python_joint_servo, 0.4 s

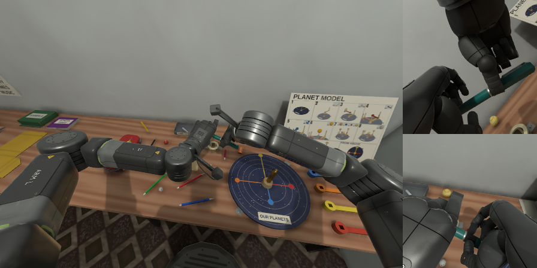R joints 77 26 -67 116 41 -94 101, 499 -9 164, 7 39 -92, 96 -28 -4, 4, tips 17 33 107, 19 59 109, 7 45 63, -10 43 56, -21 42 51. L joints 82 38 -93 128 -6 -74 79, 520 39 176, 68 -8 -73, -67 35 -66, 17, tips 17 -24 106, 17 -70 107, 6 -44 74, -10 -40 66, -22 -39 59. Torso joints 215. Head 9 38. Camera 138 13 554, 70 12 -70, 15 -99 -2
right.servo_j([1.340, 0.457, -1.168, 2.025, 0.713, -1.637, 1.756])
right.gripper.move(0.004)
right.move_thumb(0.017, 0.033, 0.107)
right.move_index(0.019, 0.059, 0.109)
right.move_middle(0.007, 0.045, 0.063)
right.move_ring(-0.010, 0.043, 0.056)
right.move_little(-0.021, 0.042, 0.051)
left.servo_j([1.435, 0.659, -1.621, 2.235, -0.104, -1.299, 1.372])
left.gripper.move(0.017)
left.move_thumb(0.017, -0.024, 0.106)
left.move_index(0.017, -0.070, 0.107)
left.move_middle(0.006, -0.044, 0.074)
left.move_ring(-0.010, -0.040, 0.066)
left.move_little(-0.022, -0.039, 0.059)
torso.move(0.215)
head.move(0.150, 0.658)

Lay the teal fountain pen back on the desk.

right.gripper.move(0.000)
right.move_thumb(0.020, 0.057, 0.090)
right.move_index(0.023, 0.036, 0.091)
left.servo_j([1.430, 0.659, -1.622, 2.228, -0.112, -1.291, 1.375])
left.gripper.move(0.012)
left.move_thumb(0.017, -0.029, 0.106)
left.move_index(0.017, -0.066, 0.107)
left.move_ring(-0.010, -0.040, 0.067)
left.move_little(-0.021, -0.040, 0.059)
